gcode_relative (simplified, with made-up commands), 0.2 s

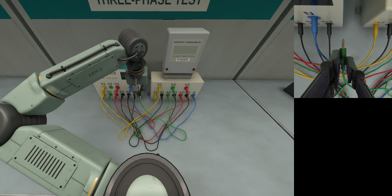R 604 39 148, 21 -1 -98, -1 -100 0, 11. Base. Head 0 46. Camera 237 0 488, 70 0 -72, 0 -100 0

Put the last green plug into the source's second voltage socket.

G91 G1 X4.0 Y47.1 Z-0.8 A0.2 B0.0 C-0.6 S0.1
